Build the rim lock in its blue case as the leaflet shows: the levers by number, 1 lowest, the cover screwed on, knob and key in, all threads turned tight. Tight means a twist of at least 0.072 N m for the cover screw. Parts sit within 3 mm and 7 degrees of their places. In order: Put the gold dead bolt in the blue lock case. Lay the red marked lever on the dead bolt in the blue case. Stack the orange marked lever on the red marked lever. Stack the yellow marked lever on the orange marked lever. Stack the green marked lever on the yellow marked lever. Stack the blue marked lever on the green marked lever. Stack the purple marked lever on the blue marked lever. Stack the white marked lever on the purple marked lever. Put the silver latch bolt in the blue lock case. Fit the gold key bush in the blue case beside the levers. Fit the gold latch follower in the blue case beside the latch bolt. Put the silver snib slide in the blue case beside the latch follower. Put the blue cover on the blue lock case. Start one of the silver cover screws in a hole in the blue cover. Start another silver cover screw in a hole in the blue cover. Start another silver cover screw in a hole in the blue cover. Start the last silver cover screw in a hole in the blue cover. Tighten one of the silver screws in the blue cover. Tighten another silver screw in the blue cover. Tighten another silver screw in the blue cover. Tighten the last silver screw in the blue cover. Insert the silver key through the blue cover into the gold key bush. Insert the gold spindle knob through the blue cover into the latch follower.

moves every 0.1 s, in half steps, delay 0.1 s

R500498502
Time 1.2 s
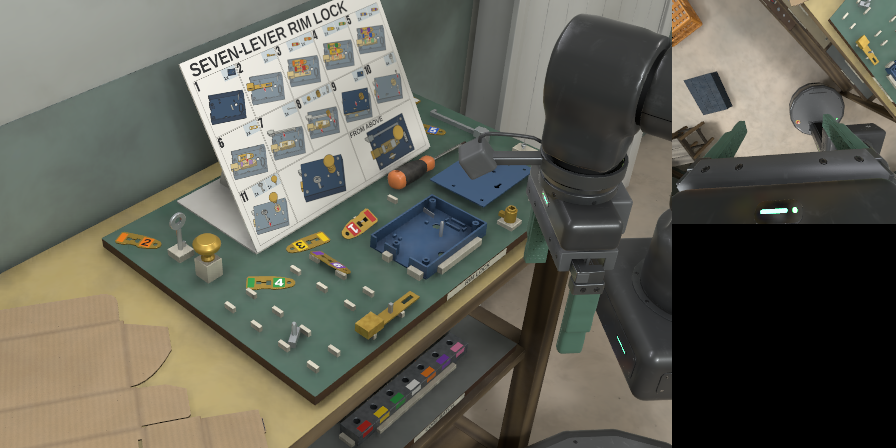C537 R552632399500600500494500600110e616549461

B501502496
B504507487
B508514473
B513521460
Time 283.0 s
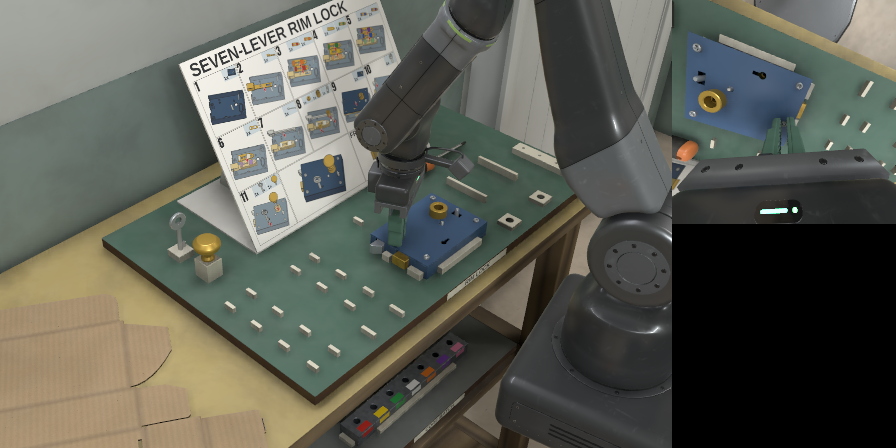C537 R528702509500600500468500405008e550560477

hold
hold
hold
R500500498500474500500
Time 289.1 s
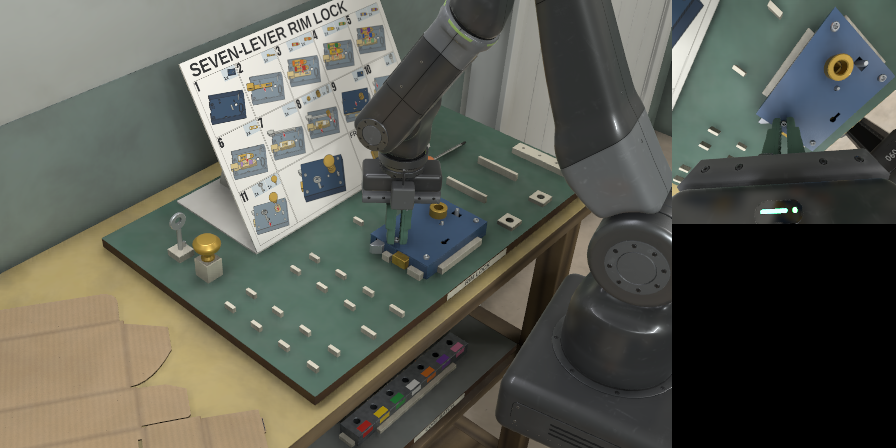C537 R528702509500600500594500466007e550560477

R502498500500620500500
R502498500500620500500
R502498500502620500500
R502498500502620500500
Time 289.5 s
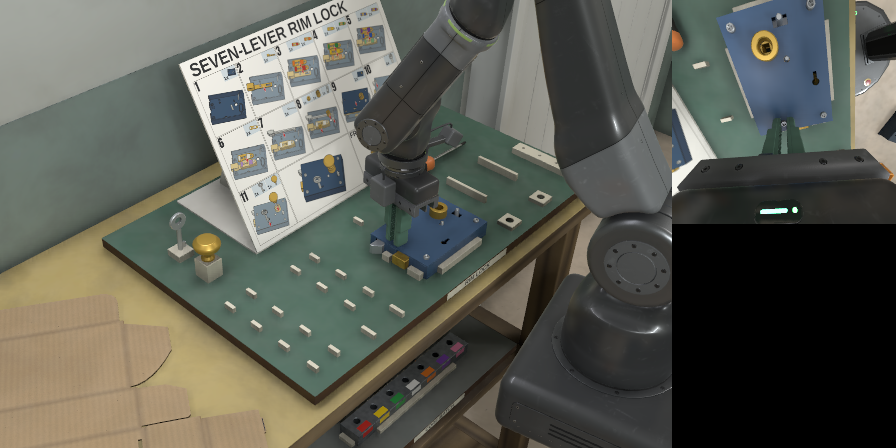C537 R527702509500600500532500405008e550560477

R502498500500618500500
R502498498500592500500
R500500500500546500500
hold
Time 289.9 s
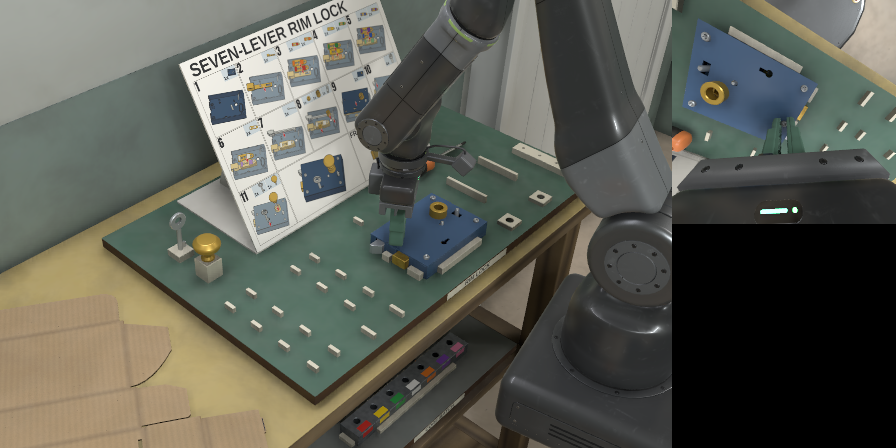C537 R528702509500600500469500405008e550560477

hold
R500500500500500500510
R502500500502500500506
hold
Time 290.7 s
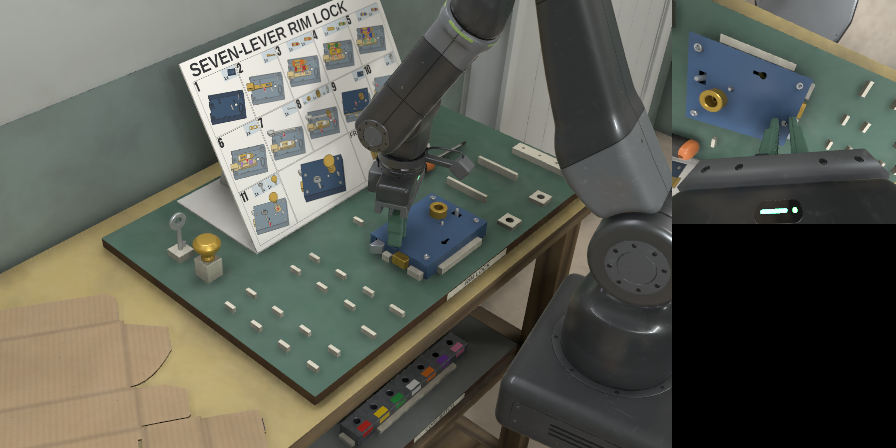C537 R527700509500600500469500405014e551559476

R494440499500496500500
R480424498500492500500
R452422497500480500500
R426434498498470500500
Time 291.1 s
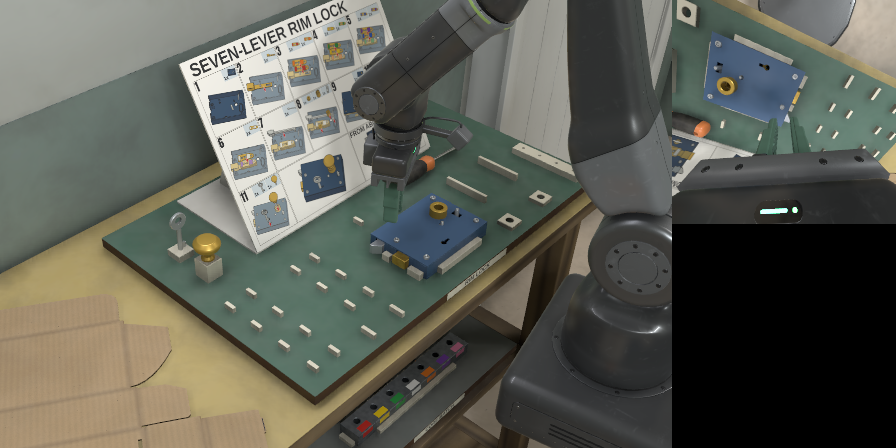C537 R522686509500600501476501403018e561553469

R404454497498462500500
R394474496500458500500
R388484496500454500500
R388486496500454500500
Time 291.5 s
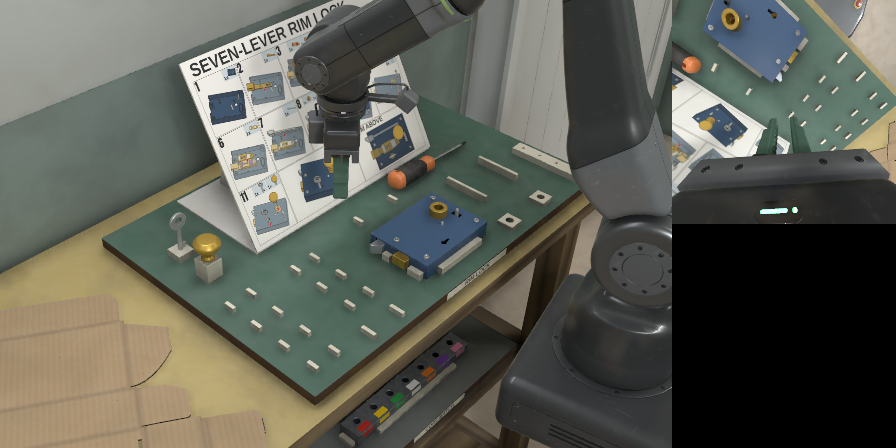C537 R497678509501600500512500401018e553556468

R390486496500456502500
R390486496500456502500
R390486498500456502500
R390488498500456502500
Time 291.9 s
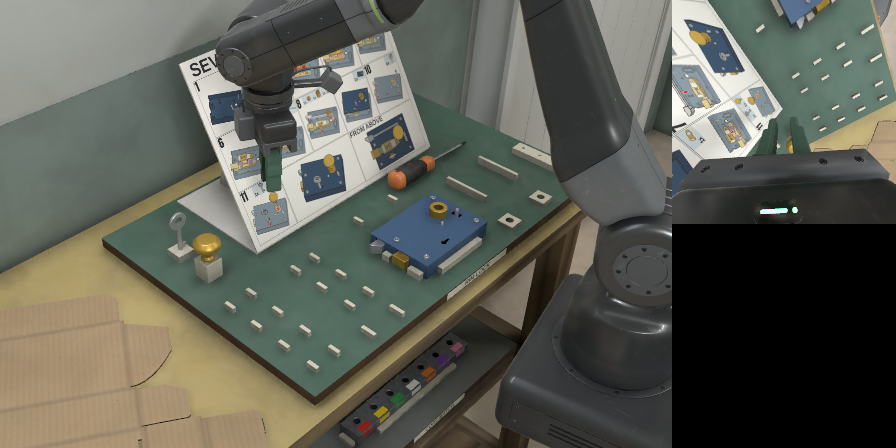C537 R475676508500600500540500408018e540563469

R390492496500456502500
R394502494500456500500
R410528496500462500500
R430554498500472502500
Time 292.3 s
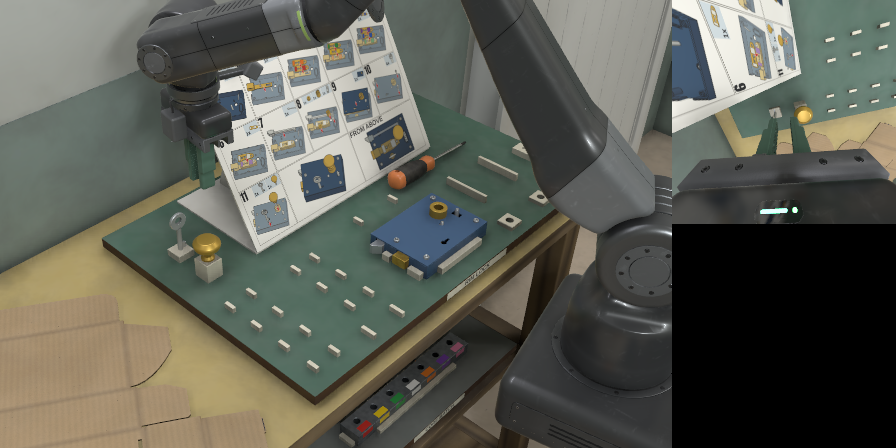C537 R450679508501600500569500427018e525575470

R460558500500484502500
R486546500500494502500
R500524500
R504506500
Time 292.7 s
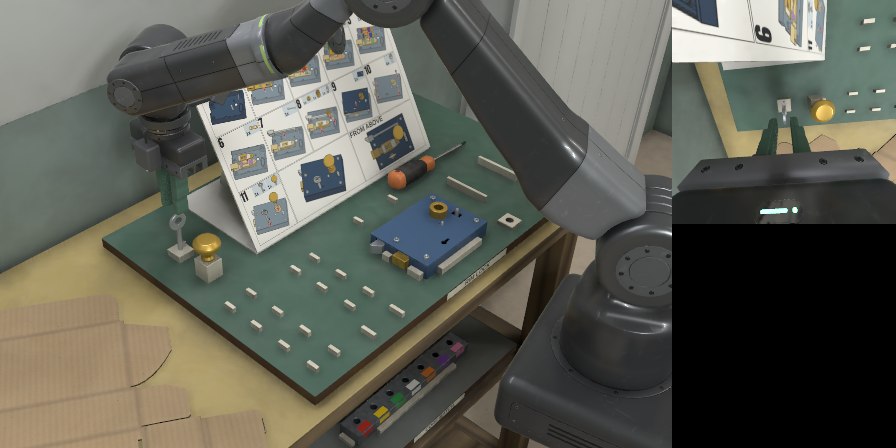C537 R446688507500600500572500431018e518582471

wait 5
R504498500
hold
hold
hold
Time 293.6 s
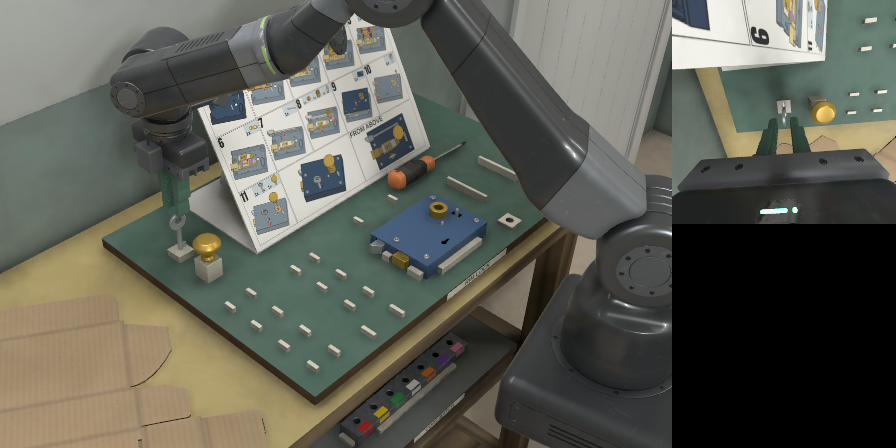C537 R447688508500600500572500430018e518581471

R502516500500498500500
R502534500
R502536500
R502526498
R502512498
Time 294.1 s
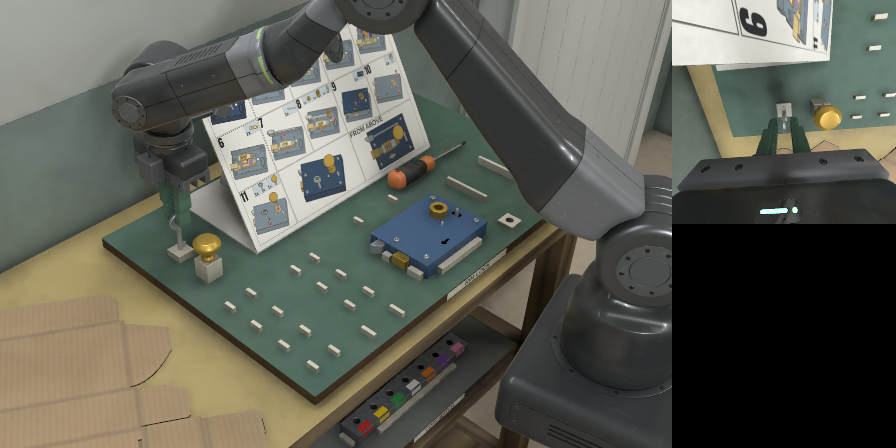C537 R447694508500600500573500431018e516584472

R502504500
hold
R502498500500500500482
hold
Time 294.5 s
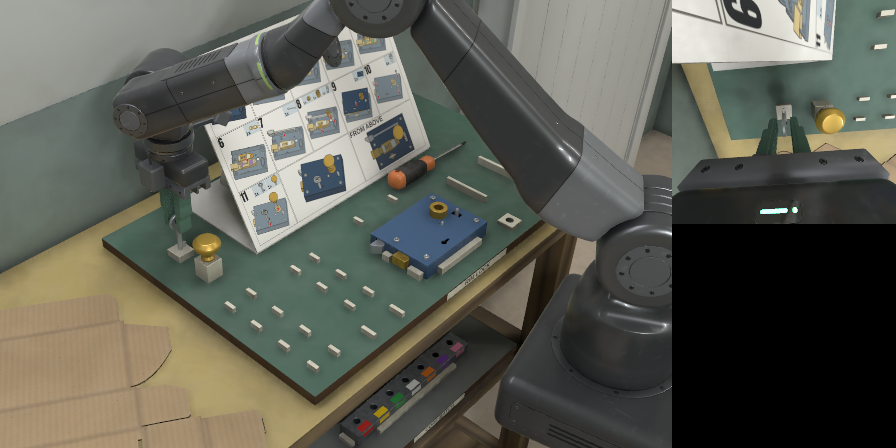C537 R447695508500600500573500431018e515585472

hold
hold
R502496500
R502482500
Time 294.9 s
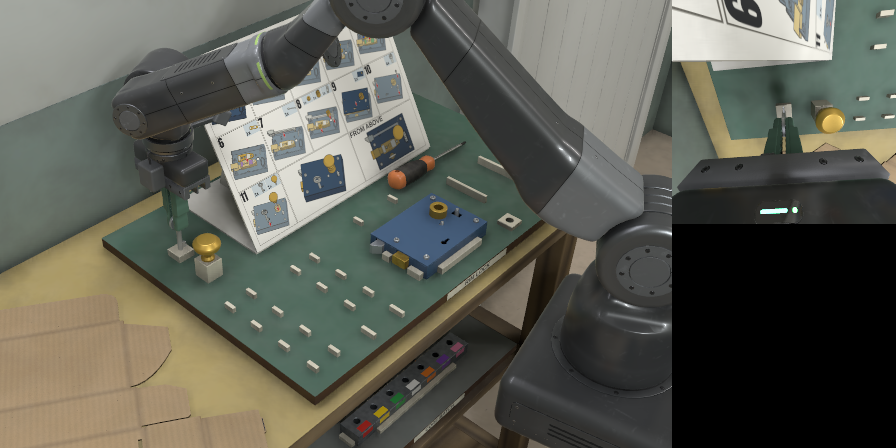C537 R447695508500600500573500431004e515585472

R504462500
R510438499
R520424500
R546426501
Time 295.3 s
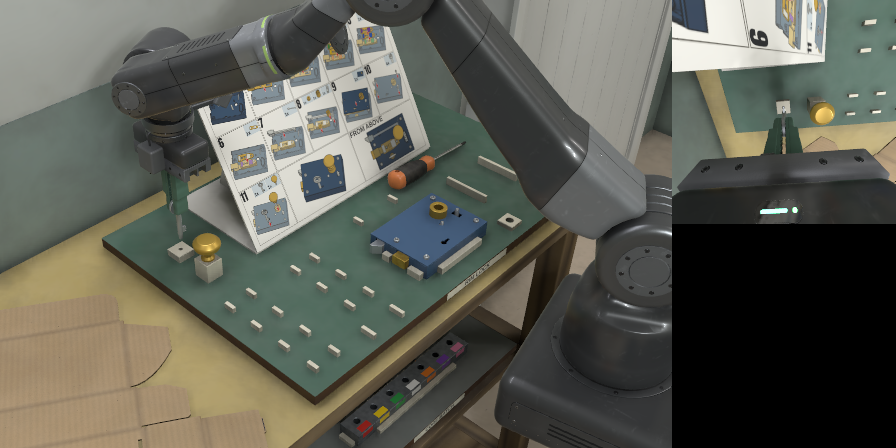C537 R448683508500600500573500431004e521579471

R572436502
R592458502
R600480501
R604494501
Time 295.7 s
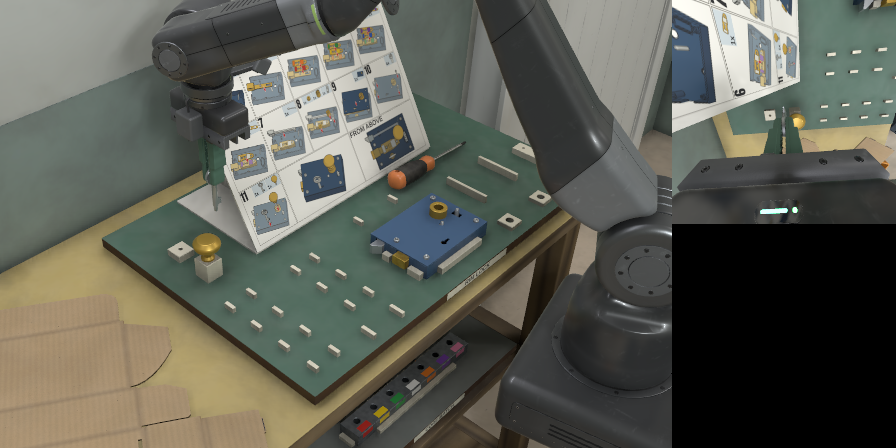C537 R467674508500600500573500431004e535566469

R606498504
R606498502
R606498502
R606498502
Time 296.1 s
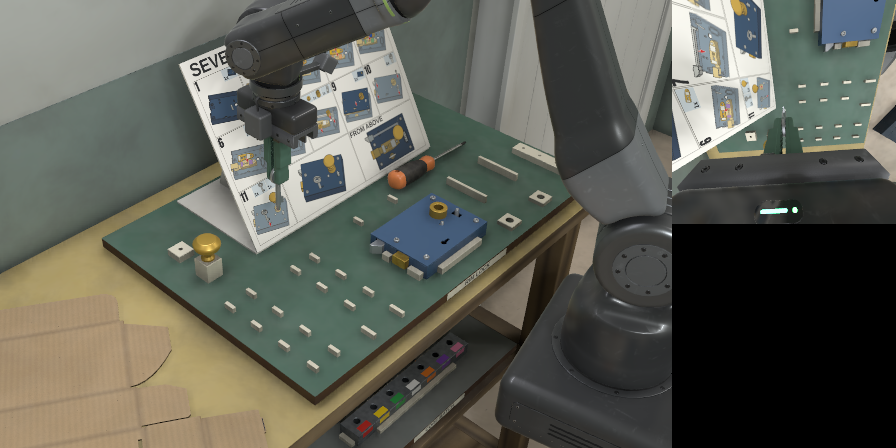C537 R489674508500600500573500431004e550558468

R606498502
R606498502
R606498502
R606498502
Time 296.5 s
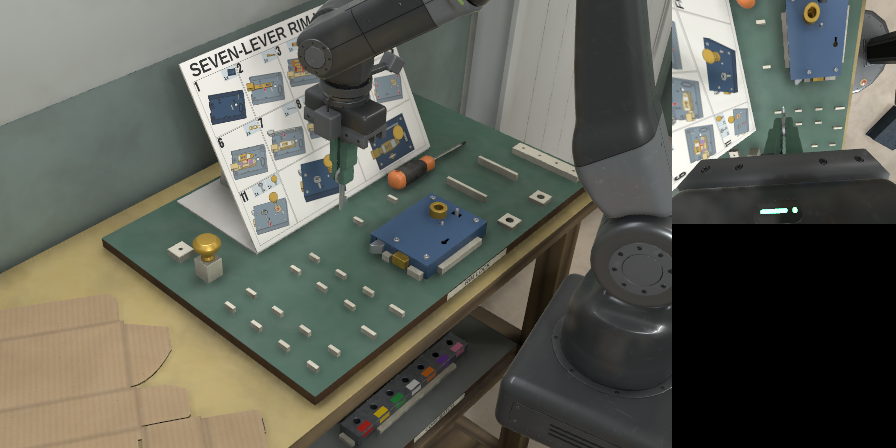C537 R512674509499600500573500431004e564552465

R606500502
R606504502
R602510501
R589528500
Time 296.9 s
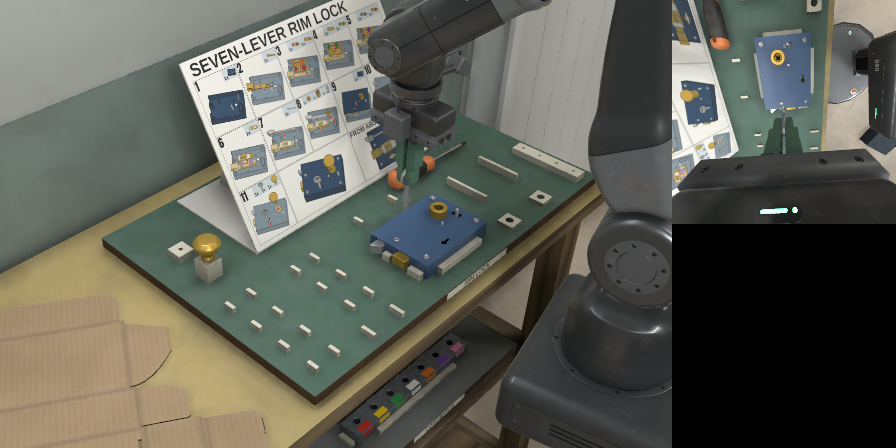C537 R538676509499600500572500431004e577548462

R570546500
R542548501
R518538500
R504522500
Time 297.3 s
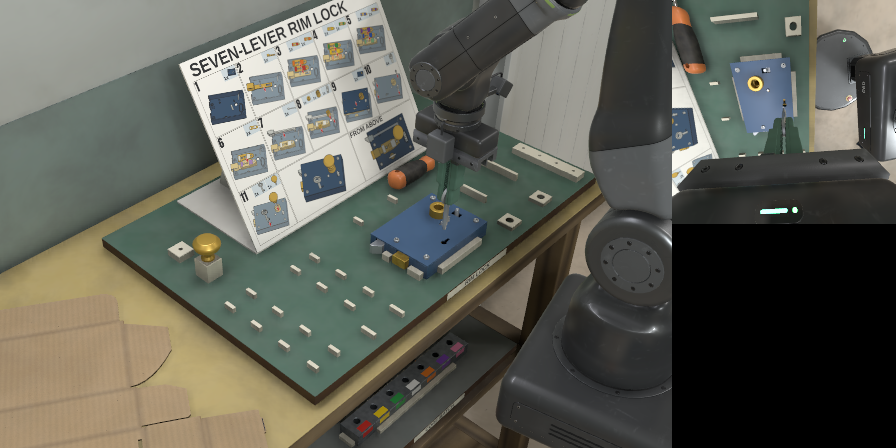C537 R545685509500600500573500431004e575549466

hold
hold
hold
hold
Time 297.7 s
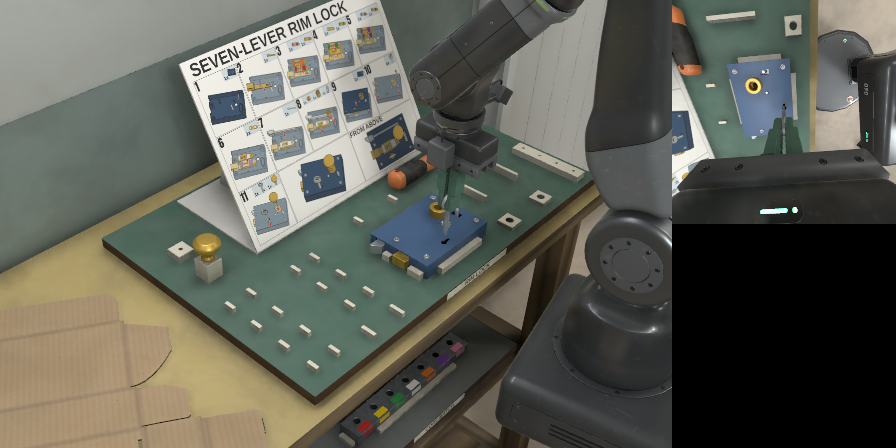C537 R545685509500600500573500431004e574549467

hold
R498500498
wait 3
R502508500
R502516500
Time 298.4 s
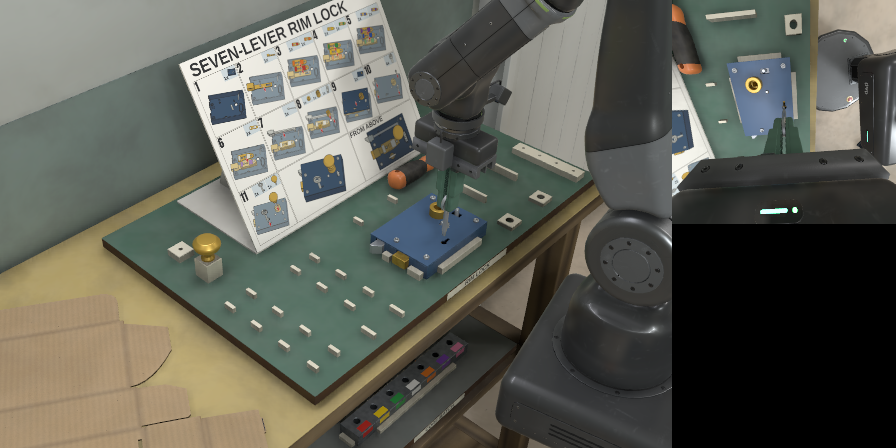C537 R545686509500600500573500431004e573550467

R502518500
R502518500
R502516498
R500512498
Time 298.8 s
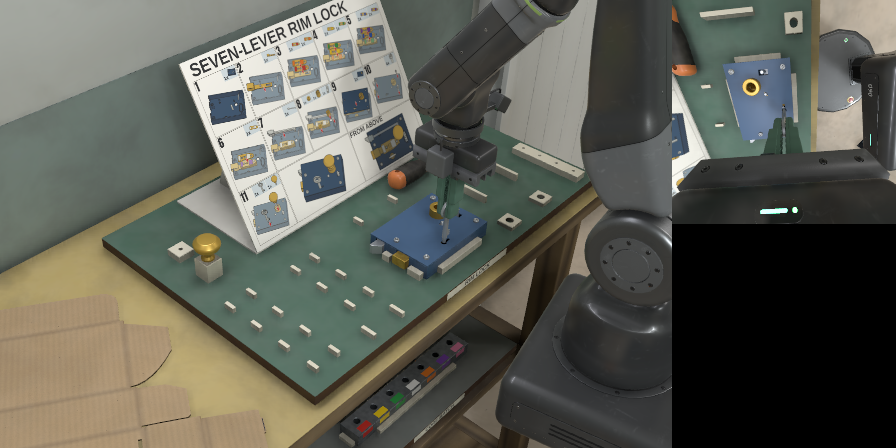C537 R545690509500600500572500431004e569551470

R500510498
R500508500
R500504500
hold
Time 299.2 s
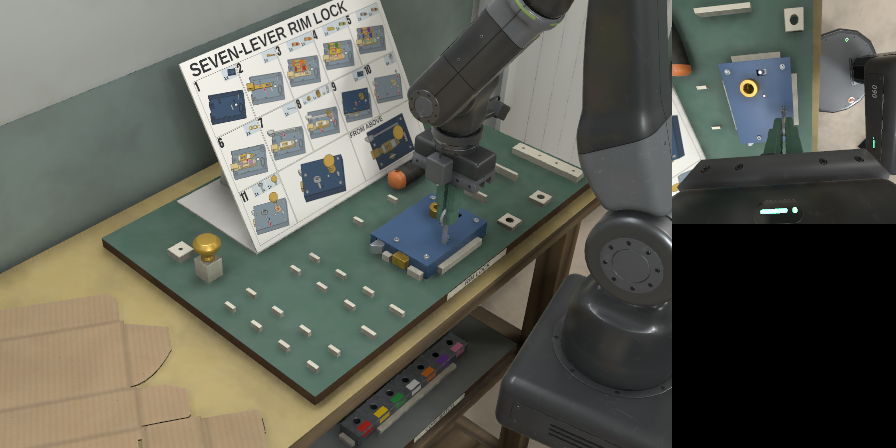C537 R545692509500600500573500431004e568552472

hold
R500506498
R500512500
R502514500
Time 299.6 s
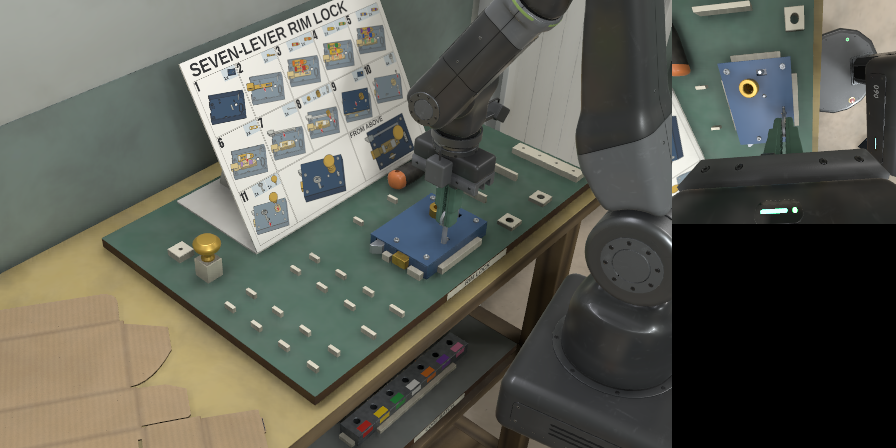C537 R545694509500600500573500431004e566552473

R500512500
R500506498
hold
hold
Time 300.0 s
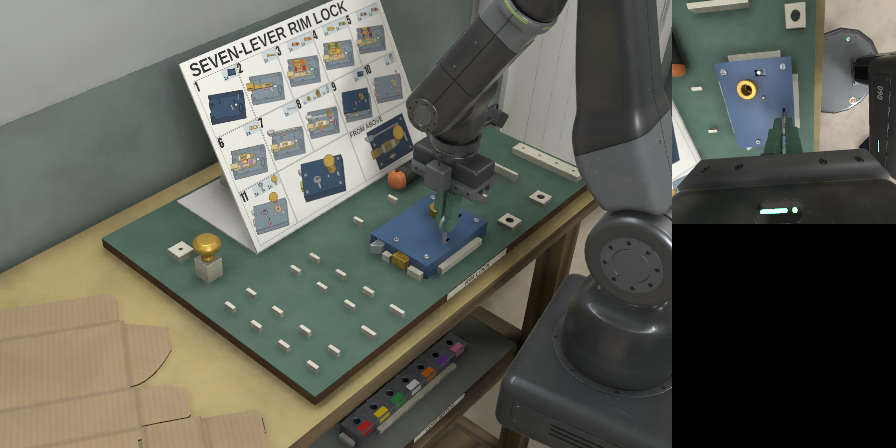C537 R545695509500600500573500431004e565553474

hold
R502502500500500500510
hold
hold
hold
